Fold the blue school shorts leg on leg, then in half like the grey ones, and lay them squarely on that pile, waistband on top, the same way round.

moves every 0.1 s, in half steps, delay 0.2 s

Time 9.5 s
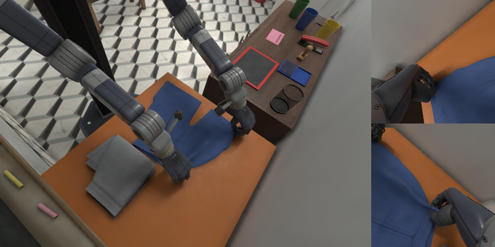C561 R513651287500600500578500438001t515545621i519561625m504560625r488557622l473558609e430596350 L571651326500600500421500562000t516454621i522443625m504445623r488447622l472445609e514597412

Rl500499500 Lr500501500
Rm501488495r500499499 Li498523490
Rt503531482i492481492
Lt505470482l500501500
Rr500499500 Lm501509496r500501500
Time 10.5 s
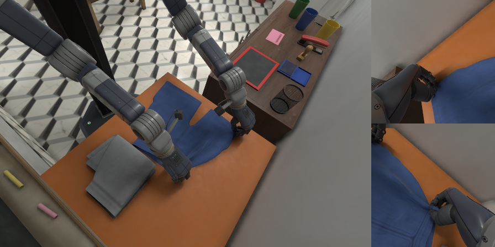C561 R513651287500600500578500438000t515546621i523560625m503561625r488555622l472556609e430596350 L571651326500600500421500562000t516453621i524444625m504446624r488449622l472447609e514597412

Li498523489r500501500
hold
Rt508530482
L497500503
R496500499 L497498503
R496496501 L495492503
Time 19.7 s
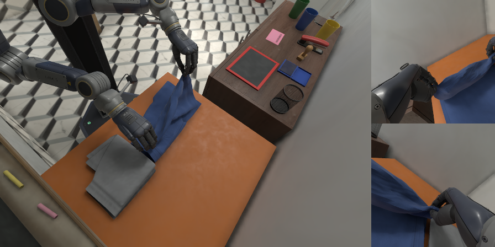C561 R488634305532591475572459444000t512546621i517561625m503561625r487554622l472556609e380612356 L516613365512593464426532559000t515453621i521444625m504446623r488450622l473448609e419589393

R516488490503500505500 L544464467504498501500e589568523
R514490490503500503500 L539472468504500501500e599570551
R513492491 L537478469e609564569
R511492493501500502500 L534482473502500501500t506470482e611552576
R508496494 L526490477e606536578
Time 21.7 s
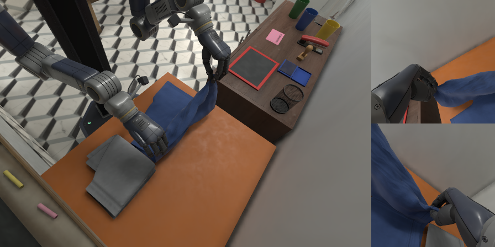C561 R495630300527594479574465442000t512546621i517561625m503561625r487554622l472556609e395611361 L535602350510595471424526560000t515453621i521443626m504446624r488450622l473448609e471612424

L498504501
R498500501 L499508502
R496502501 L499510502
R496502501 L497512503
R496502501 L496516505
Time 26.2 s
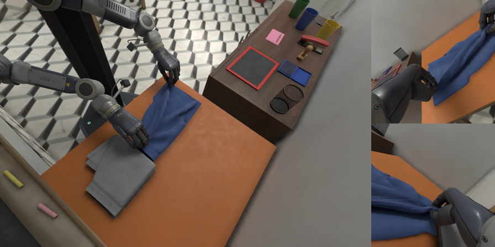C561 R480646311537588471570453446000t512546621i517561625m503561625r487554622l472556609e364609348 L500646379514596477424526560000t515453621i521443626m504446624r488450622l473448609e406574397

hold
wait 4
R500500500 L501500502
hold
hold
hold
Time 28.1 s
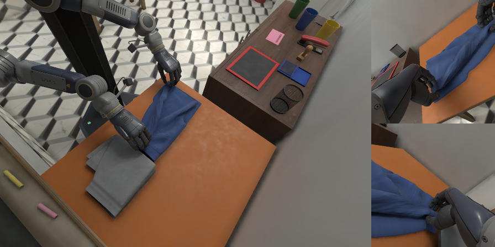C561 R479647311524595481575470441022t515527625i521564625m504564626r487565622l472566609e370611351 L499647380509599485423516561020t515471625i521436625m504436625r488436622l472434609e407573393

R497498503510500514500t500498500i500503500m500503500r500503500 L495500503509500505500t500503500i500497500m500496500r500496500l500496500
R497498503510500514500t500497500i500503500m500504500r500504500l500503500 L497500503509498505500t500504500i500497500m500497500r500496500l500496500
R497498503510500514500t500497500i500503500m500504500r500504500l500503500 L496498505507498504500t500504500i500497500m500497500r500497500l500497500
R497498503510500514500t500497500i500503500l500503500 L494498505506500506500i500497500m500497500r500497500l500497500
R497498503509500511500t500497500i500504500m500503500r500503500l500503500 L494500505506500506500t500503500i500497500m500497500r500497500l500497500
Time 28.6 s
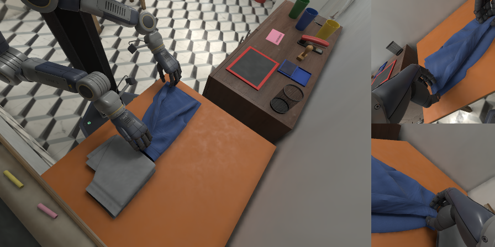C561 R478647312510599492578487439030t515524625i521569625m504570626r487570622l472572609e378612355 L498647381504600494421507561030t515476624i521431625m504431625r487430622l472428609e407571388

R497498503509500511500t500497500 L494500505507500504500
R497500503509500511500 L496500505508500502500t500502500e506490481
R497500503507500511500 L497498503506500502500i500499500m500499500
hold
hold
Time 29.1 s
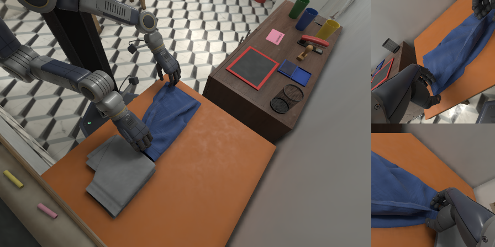C561 R477647313500600500579500438036t515521625i521573625m504572626r487573622l472574609e385612358 L497647382501600500421501562036t515479624i521428625m504428625r487427622l472425609e409569384

hold
R499498502
R499498502 L499500502501500502500
R496498505502500501500 L497500503
R493498508 L494500505503500503500
R489498509501500502500 L492500506503500503500
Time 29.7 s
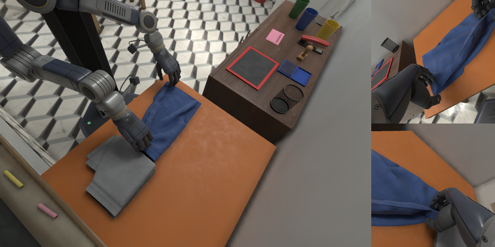C561 R477647313500600501579500438036t515521625i521573625m504572626r487573622l472574609e386612358 L497647382500600500421499562036t515479624i521428625m504428625r487427622l472425609e409568383

R489500509501500502500 L494500506503500505500e498504508
R491500510501500502500 L494500506503500505500e496506513
R490500512503500503500 L494498506503500505500e495504511
R488498511503500503500 L492498506505500506500
R487498509503500503500 L491500508505500506500
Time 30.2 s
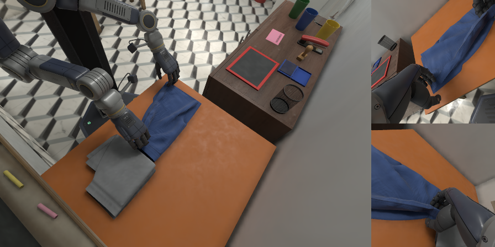C561 R474647316498600502578503438036t515521625i521573625m504572626r487573622l472574609e383612358 L495647384495600503421494561036t515479624i521428625m504428625r487427622l472425609e408569385

R486498510501500504500 L491500508505500506500
R488500513503500505500 L491498508505500506500e498502506
R488500513 L491498510505500506500e496504513
R486498510503500503500 L491498510505500506500e496504511
R486498510 L491498508505500506500e498502508
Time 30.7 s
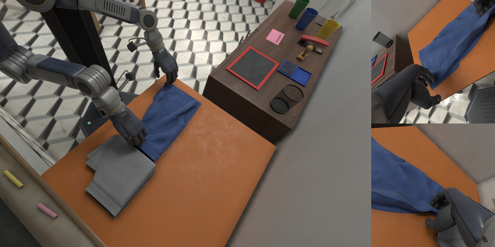C561 R471647318494600505578507438036t515521625i521573625m504572626r487573622l472574609e381612357 L492646385490599508422487561036t515479624i521428625m504428625r487427622l472425609e408569385

R489498509503500503500l500501500 L494498506505500506500e498504508
R491494510503500503500 L494494505
R491490510503500505500t500499500i500501500m500501500r500501500l500502500 L496492505503500503500t500501500i500499500m500499500r500499500l500499500
R493488510 L496488505
R493484508501500502500t500498500i500501500m500502500r500502500 L496486505501500502500t500502500i500498500m500498500r500498500l501498500e497502510
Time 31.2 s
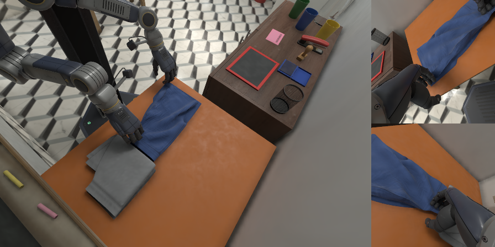C561 R468646321491599507578512438037t515521625i521573625m504573626r487573622l472575609e380612356 L490645387486598512422482560037t515479624i521427625m504427625r487427622l472425609e407569386

R494482506501500502500 L497484503501500502500e495504517
R496480507t500498500i500502500m500502500r500502500l500502500 L498482501t500502500i500498500m500498500r500498500l500498500e495500517
R498480508 L498480499e497500518
R498478508t500498500i500502500m500502500r500502500l500503500 L500480500t500502500i500498500m500498500r500498500l500498500e495502517
R498476508t500498500 L504478501l500498500e497506516
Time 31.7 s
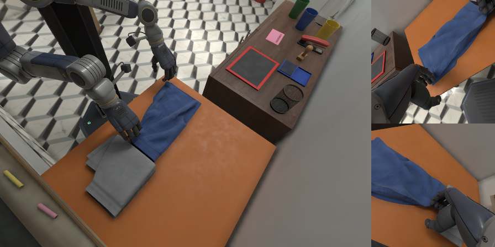C561 R466641322489599508578513439041t515519625i521575625m504575626r487575622l472578609e381612357 L490641387484598513423480560041t515481624i521425625m504425625r487424622l472423609e406569390

R500476508t500497500i500502500m500502500r500503500l501502500 L504476499498500499500t500503500i500498500m500498500r500497500l500497500e497506516
R501476509 L505474497i500498500e497508518
R503474509t500497500i500503500m500503500r500503500l500502500 L506474495499500498500t501503500i500497500m500497500r500497500l500497500e497506516
R501474509l500502500 L506476495497502497500e498502508
R502478507 L505478497497500497500
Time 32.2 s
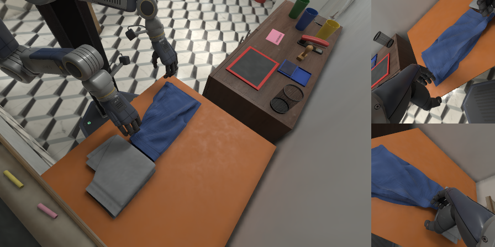C561 R467634324490599508578513439047t515516625i521578625m504578626r487579622l473580609e384612358 L491634386485598512423481560047t515484624i521422625m504422626r487421622l472419609e405570394

R503486505 L504486499t500501500
R499494502
hold
hold
R499498504500496500500t500499500i500501500r500501500l500501500 L506496495500506500500t500501500i500499500r500499500l500499500e505520512
R499498504498490499500t500498500i500502500m500502500r500502500l500502500 L514494490499510498500t500502500i500498500m500498500r500498500l500498500e513534519
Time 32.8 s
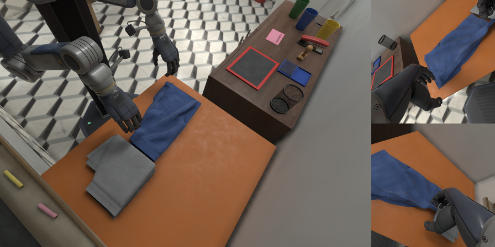C561 R467631325489599508578514439050t515515625i521579625m504580626r487580622l473582609e386612358 L492631386486599511422483561050t515486624i521421625m504420626r487420622l472418609e405570394

R499498504498488499500 L517496486497512497500e521538515
R498498506498488499500t500498500i500502500m500502500r500502500l500502500 L517496484496512499500t500502500i500498500m500498500r500498500l500498500
R500496506498486499500 L518494482498512499500
R500496506496486499500t501497500i500502500m500502500r500502500l500502500 L519494481498514499500t500503500i500498500m500498500r500498500l500498500
R500496506497484497500 L520494481496516499500t500502500
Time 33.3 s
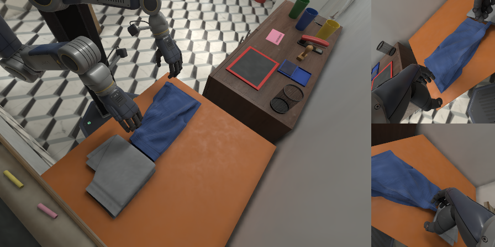C561 R467631326489599506583512446054t514513625i521581625m504581626r487582622l472584609e385612358 L496630382489599510428485568054t515488624i521419625m504418625r487418622l472416609e410580397

R500496506499482498500t500497500i500503500m500503500r500503500l500502500 L520494481497516497500t500503500i500497500m500497500r500497500l500498500
R500496506498482499500 L521496479497518497500i500498500r500498500
R501498509496482499500t500498500i500503500m500503500r500503500l500502500 L522496477496520499500t500503500i500497500m500497500r500497500l501499500
R501500509497480497500t500498500 L524496476494520498500l501498500e549544505
R501500509497478497500t500497500i500503500m500503500r500503500l501501500 L525498474494520498500t500503500i500497500m500497500r500497500l501500500e551540505
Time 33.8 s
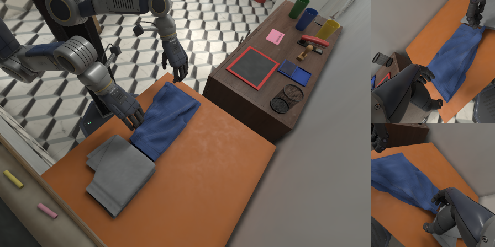C561 R467630327490599502591510460060t515509625i521584625m504585626r487585622l472587609e383612357 L502629376492599510440488579060t515491624i521416625m504415625r487415622l472413609e420592400

R501498509497476497500l500502500 L525500472496522501500l500499500e557544511
R503498509496476499500t500497500i500503500m500503500r500503500l500502499 L526498470496524501500t500503500i500497500m500497500r500497500l500497499
R503498509499474498500l500502499 L527498466494528500500
R505500512499470498500t500496500i500503500m500503500r500503500l500503499 L528498465494530500500t500503500i500497500m500497500r500497500l500496499
R506500514497470497500 L526500462494530500500
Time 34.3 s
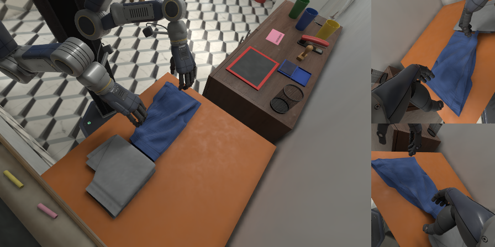C561 R468630329492600497598507480068t515506625i521588625m504588626r487589622l473589609e382612357 L510629368494600507458491590068t515494624i521412625m504412625r487411622l473410609e437604404

R508498515497468497500t500496500i499503500m500503500r500503500l499506498 L524500461494530500500t500504500i500497500m500497500r500497500l500498499
R506498514497468495500 L522498463494532500500t500503500
R508500515499468496500t500497500i500503500m500503500r500503500l500503499 L519498464494532500500t500504500i500497500m501497500r500497500l500496499
R509500517499466498500 L512500466495532503500
R511500518499466498500t500497500i500504500m500504500r500504500l500503499 L507502464497534503500t500503500i500496500m500496500r500496500l499495498e616490559
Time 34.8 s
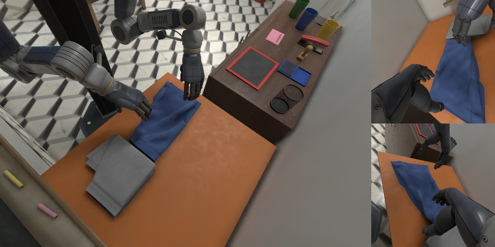C561 R470630332497600493599504510076t515501625i521592625m504592626r487593622l472594608e384612357 L517629357495600504487495599076t515499625i521408625m503408625r487407622l473409608e465612419

R513502519499464498500e528498513 L505502462495536503500e610480542
R515504519499464498500t500497500i500503500m500503500r500503500l500503499e529498513 L504504461495536503500t500503500i500497500m500497500r500497500l500497499
R516506522499464496500e530498511 L498506460497534503500
R517506520499466496500t500498500i500502500m500502500r500502500l500502499 L493506460497534503500t500502500i500498500m500498500r500498500
R516506522499468498500 L490506464497532503500
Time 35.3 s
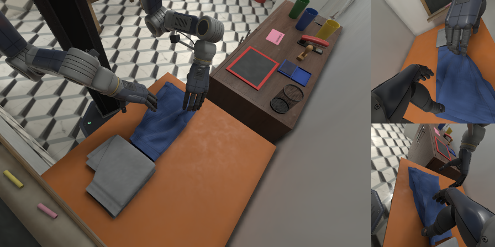C561 R475631337502600492591502542085t515497625i521597625m504596626r487597622l472597606e391611360 L519630347493600504520498598085t515503624i521403625m504403625r487403622l472402606e493607429

R517508520499472498500t500499500m500502500l500501499 L489508469498528501500t500501500m500498500l500499499
R517508520499476496500 L483510474498524501500
R516510517499478496500i500501500r501501500 L478510476498522501500i500499500r500499500
R518510516501480498500l500501500 L477512478498520501500
R518512516501482498500 L477514478498518499500
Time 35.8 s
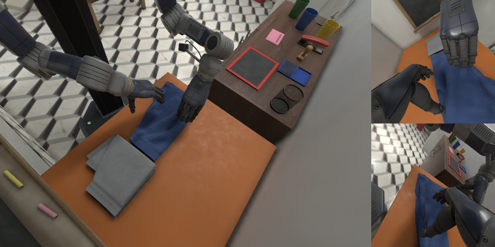C561 R480633342508599492576499565089t515495625i521598625m504599626r487599622l472599605e397611361 L516633338492600504545500589089t515505624i521402625m504401626r487401622l473404606e504602424

R519514514501484498500 L479514481498516499500
R517514512501486498500t500499500 L480516483498514499500t500501500l499496498
R514512509499490498500 L483516488498510501500
R509514505499492498500 L486514491498506499500
R508514502 L489514496500504500500
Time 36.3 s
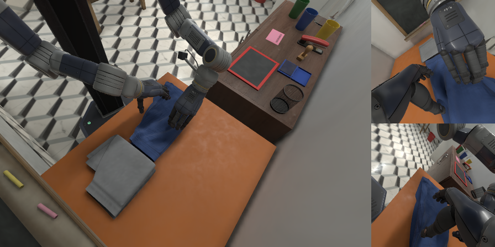C561 R486637346510599494565498576090t515494625i521599625m504599626r488599622l472599605e403609362 L511637333492600504559501581090t515506624i521401625m504401626r487401622l473404606e507601420

R506514502500498500500 L490516499
R506514502 L492516500500502500500
R504516499 L492514500
R502514499 L491514501
R502514501500498500500 L491514501
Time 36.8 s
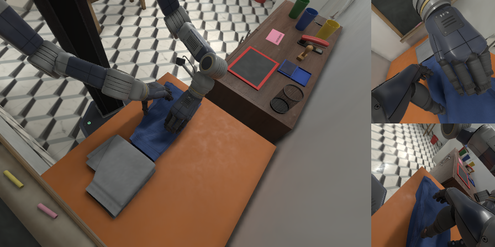C561 R488642347511599493562498578090t515494625i521599625m504599626r488599622l472599605e404609362 L508642332492600504561502579091t515506624i521401625m504401626r487401622l473403606e505602419

R502514501 L493512502
R500512500 L495510503
R500510500 L498510501
R498510499 L498510501
R498508499 L498510501500502500500
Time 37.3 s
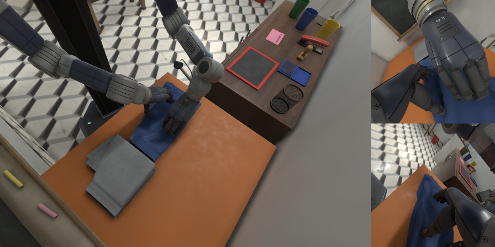C561 R489645346511599494562499579090t515494625i521599625m504599626r488599622l472599605e404609361 L507645332492600504561502579091t515506624i521401625m504401626r487401622l473403606e503603420

R498508499 L498508501
R498508499 L498506499
R498508501 L498506501
R498506501 L498506501
R499506502 L498506501
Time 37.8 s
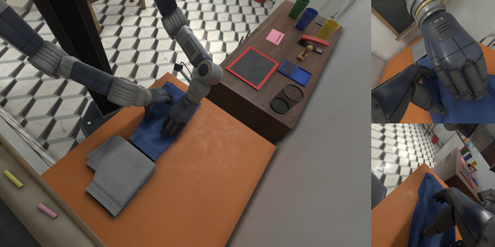C561 R489648346511599494562498579090t515494625i521599625m504599626r488599622l472599605e404609361 L507648332492600504562502578091t515506624i521401625m504401626r487401622l473403606e503604420

R500506500 L498506501
R498504499 L498504501
R498504499 L498504499
R498504501 L498504499
hold
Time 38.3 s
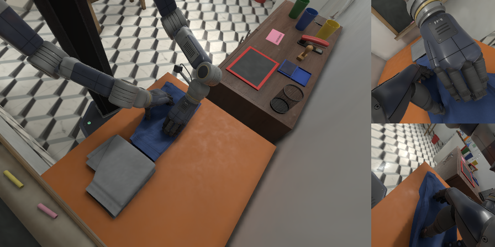C561 R489650346511599494562498579090t515494625i521599625m504599626r488599622l472599605e404609361 L507650332492600504562502578091t515506624i521401625m504401625r487401622l473403606e502604420

Lt500499500
hold
Rt501501500
hold
R498502499 L498502501
R498504499 L498504501t501499500m500499499
hold
R498504501t501501500 L498506501t501498501m500499500e503498503
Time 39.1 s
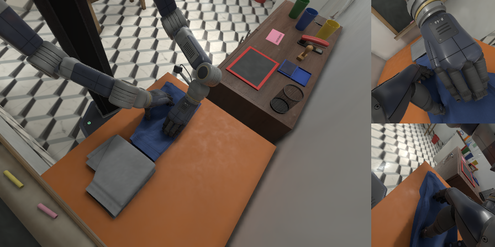C561 R489650346511599494562499579090t515494624i521600625m504599626r488599622l472599605e404609361 L507650332492600504562502578091t515506624i521401625m504401625r487401622l473403606e502604420

Rt501503500i500497500m500498500r500498499l500499501 Li500501500m500501500r500503500l499499500e503498503
Rt501512502i500494501r500495499l500496502 Lt500491502i499504501m500503501r500506500l499502501
Rt501523502i500488502m500494500r500495500l500496502 Lt500483502i499508502m500505501
Rt501528501i500486502m500493500r500496500l500496502 Lt501473501i499512502m500507501
Rt501519501i500490501m500495500r500497500 Lt501471500i500512501m500508500
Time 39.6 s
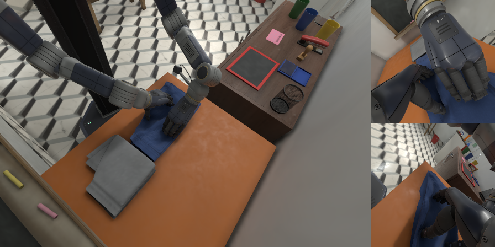C561 R489650346511599493562498579085t515497625i521597626m504597626r488596621l472597606e404609361 L507650332492600504562501578088t515505625i521403626m504402625r487404622l472404607e503603420

R498506499t502510500m500497500r500496500l501497501 Lt501472498i500512500m500507500r500501500
Rt501501499i500497499m500498500r500494500l501495502 Lt501476496i500511499m500508499r500504500l500503501
Rt501498499i500499499 Lt500485497m500507500r500506500l501505502
Rt501496499i500501499r499498500l500498501 Lt500499499i500501499m500503500r500503500l500503501
Rt501491500i500504500m500502500r499503500l500502499 Lt499518501i500492499m500497500r500499500l500499500
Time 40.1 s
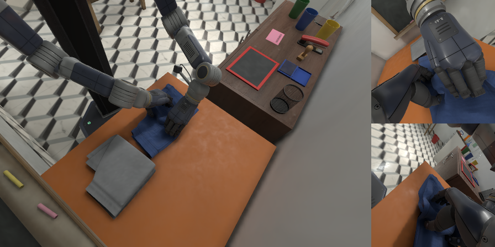C561 R489650346511599493562499579059t514515625i521586626m504590626r488589621l473591609e404609361 L507650333493600504562501578043t516473624i520420627m504412625r487409622l472407608e503603420

Rt501487500i500506500r500505500l500504498 L498504501t499527501i501487499m500494500r500496500l500497499
Rt501487500m500503500l500504498 Lt499527501i501487499m500494500
Rt501489499i501504499 Lt499524499m500495500
Rt501492499i501503499r500501500 Lt499518499i500498500
Rt501497499r500498500l499502499 Lt499513498
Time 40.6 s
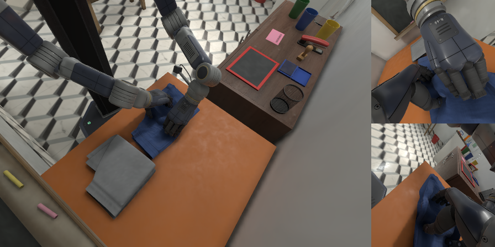C561 R489650346511599493562498579074t514503625i521592626m504593626r488592621l473590609e404609361 L507650332492600504562502578070t516493625i521408625m504408625r487407622l472406608e503603420

Rt501507501i500498501m500497500r500495500l499500500 Lt499507499m499498501
Rt501515501i500494501m500496500 Lt499501500i500501500m499500501r500502500l500502501
Rm500495500l499501500 Lt500487502i500506500m500503500r500506500l500505502
Rt501509500m500497499 Lt500476502i499510501m500505500
Rt501507500i500495500m500497500r500498500l499500500 Lt501467500i499514500m500508499
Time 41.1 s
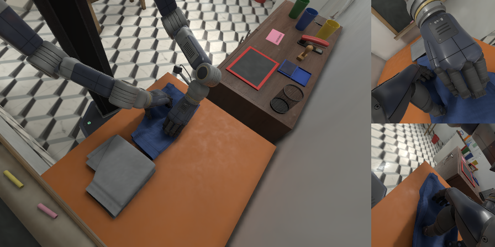C561 R489650346511599493562498579071t514505625i521591626m504591626r488588621l473588610e404609361 L507650332492600504562502578084t515506624i521408625m504407625r487408622l472407608e503604420

Rt501507500i500495500m500497500r500497500l500497500 Lt502459495i499518499m500512499r500503500l500503500
Ri500495500m500496500r500496500l500496500 Li500515498m500511499r500505500l500505500
Rt501504500r500496500l500497500 Lt501480494i500515497m500515499r500513500l500512500
Rm500498500r500496500l500497500 Lt499498499i500509499m500513500r500517500l500516500
Rt501501500m500498500r500496500l500497500 Lt499506502i500504500r500515500l500514500
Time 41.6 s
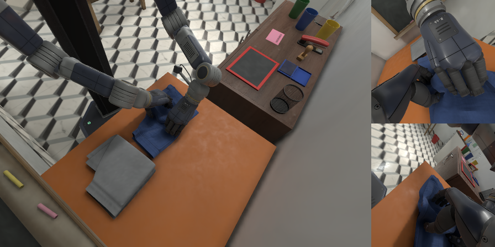C561 R489650346511599493562499579059t514512625i521586626m504586625r488584621l473585609e404609361 L507650332492600504562501578025t517464621i520429625m504420624r487416622l472415609e503604420

Lt499508503m500506501r500511500l500510500
Rt501500500 Lt499507503
Rt501499500r500501500l500501500 Lt499510502i501495501m500498501r500499500l500498501
Rt501498499i500500499m500501500r500504500l500504500 Lt499518502i501486502m500489501r500488500l501490501
Rt501496499m500502500r500506500l501503500 Lt499523501i500481501m500484500r501485500l499481500
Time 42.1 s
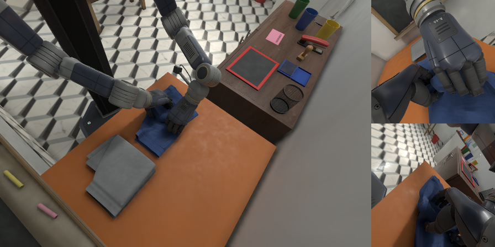C561 R489650346511599493562498579058t514511625i521585626m504584625r488580621l472582609e404609361 L507650332492600504562502578021t516469623i521434624m504431625r487434622l472432610e503604420

Ri500501500l501502500 Lt499522501i500484500m500484500r501486500l501486499
Rl500503500 Lt499518500i500488499m500488500r500489499l501491499
Rt501497500m500501500 Lt499514500i500495500m500492500l501496499
Rt501498501 Lt499511499i500499500m500494500
Rt501501501i500498500m500498500r500498500l500498500 Lt499502500i500504500m500501500r500501500l500501499
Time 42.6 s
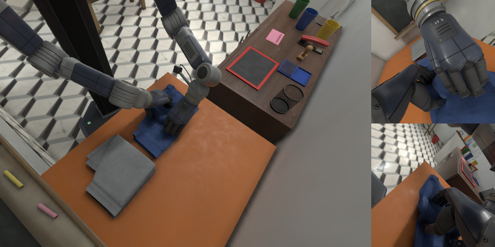C561 R489650346511599494562498579062t514508624i521586625m504585625r488586621l473587609e404609361 L507650332492600504562502579063t516491624i521413625m504414625r488416622l473413610e503603420

Rt501509500i500497500r500495500l500494500 Lt500487500i500506500r500505500l500504500
Rt502518499i500493500m500496500 Lt501471498i500513500m500508500
Rt502527496i500488499m500494499 Lt503457491i499519498m500511499
Rt503529495i500485499m500492499r500497500l500498500 Lt503460489i499519497m500513499r500504500l500504500
Rt502517496i500487498m500492499r500493500l500494500 Lt502477493i500515497m500513499r500509500l500509500
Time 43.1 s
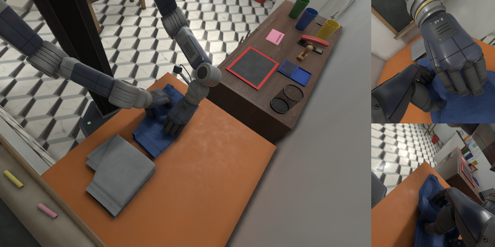C561 R489650346511599493562498579051t515517624i521583626m504583625r488582621l473582610e404609361 L507650332492600504562501579047t516480624i521422625m504416625r487418621l473416609e503603420

Rt500505499i500492499m500493500r500490500l500491500 Lt500498501i500506499r500512500l500512500
Rt500497502m500494501r500490500l500491500 Lt498508505i500502501m500506501r500511500l500511500
Rt500495502i500498500m500497500 Lt498509505i500501501
Rt500493502i500501501m501500500r500499500l500499500 Lt498511504i500497501m500500501r500501500l499500500
Rt499487502i501506501m500504500r500506500l500506500 Lt499518503i501490501m500494501r500494500l500493500
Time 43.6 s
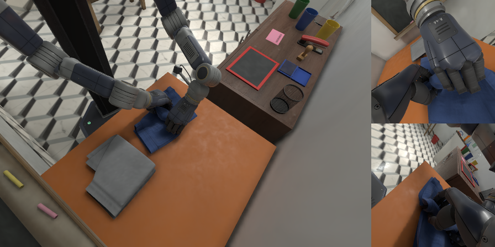C561 R490650346511599494562498579022t516534622i520570624m504572625r488571622l472573610e404609361 L507650332492600504562502578012t517459620i520435624m504429624r487430621l473429609e503604420

Rt499483502i501508501m500507501r500509500l500509500 Lt499522503i501487501m500491501r500489500l500489500
Rt500484502i501509501l500508500 Lt499521502i500488501m500491501l500491500
Rt500486501i500508501 Lt499518501i500491500m500493501
Rt501489500m500501500 Lt499515500i500497500m500495500
Ri500504500 Lt499512500
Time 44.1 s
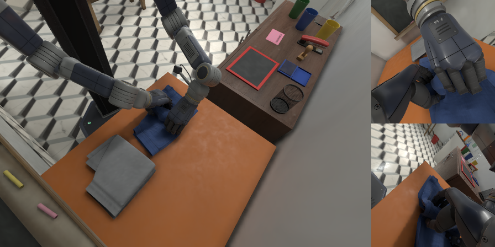C561 R489650346511599494562498579045t514518624i521577625m504579626r488579622l472581610e404609361 L507650332492600504562502578043t516480624i521422626m504422625r487421621l472420610e503603420

Rt501500500i500501500r500497500l500498500 Lt499502500i500503500m500501500r500502500l500502500
Rt501513499i500495499m500497499r500494500l500494500 Lt500488499i500504500m500502500r500505500l500504500
Rt502525496i500488498m500494498 Lt501473496i500511499m500506500
Rt503536491i500482497m500491498 Lt503460489i499517496m500510498
Rt503530491i500484497m500491498r500498500l500497500 Lt504463487i499519496m500512498r500503500l501503500
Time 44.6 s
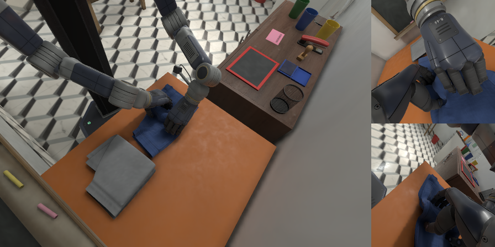C561 R489650346511599494562498579046t514517624i521578625m504578625r488575622l472577610e404609361 L507650332492600504562502578048t515484624i521423625m504421625r487423621l472422610e503603420

Rt501514496m500493499r500496500l500495500 Lt502480493i500512497m500510498r500506500l501506500
Rt500500502i500496500m500496501r500493500l500493500 Lt500498501i500505500m500506500r500507500l500508500
Rt500495503i500498501 Lt499505504i500502501r500507500l500507500
Rt500494503m500499501 Lt499506503m500502500r500504500
Rt500490503i500502501m500501501r500501500l500502500 Lt499511504i500498501m500499501r500499500l500499500
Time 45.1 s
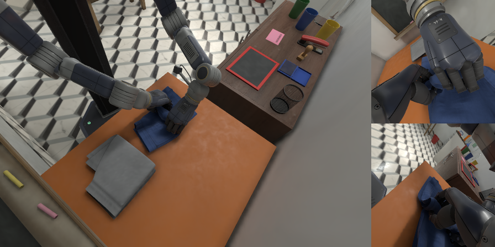C561 R490650346511599494562498579012t515540621i521566624m504568624r488568622l472569610e404609361 L507650332492600504562502578008t517457619i521435624m504432624r488431622l472431610e503604420

Rt500486503i500506501m500504501r500504500l500505500 Lt499517504i500493501m500496502r500496500l500494500
Rt500486502i500507501r500505500l500506500 Lt499518504i500492501m500495502r500495500
Rt500487501i500507501m500504500 Lt499516502i501492500m500495501r500495500
Rt500489501i500506501 Lt499513501i501495500m500495501
Rt500491501 Lt499511500i501496500m500496501r500499500
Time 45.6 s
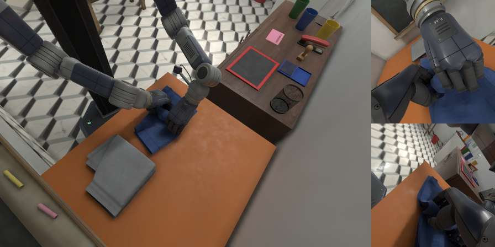C561 R489650346511599494562498579029t515526624i521569625m504571625r488572622l472573610e404609361 L507650332492600504562502578028t516473624i521430625m504430625r488429622l472426610e503604420

Ri501505500 Li500499500m500496501
Rt501504500i500498500m500499500r500494500l500495500 Lt500496500i500501500m500499500r500505500l500504500
Rt502517497i500491499m500496499 Lt501480496i499509498m500504499
Rt503530492i499484497m500492498 Lt503465490i499516497m500508498
Rt504535487i500481494m500490497l501498499 Lt504461484i499520495m500511497
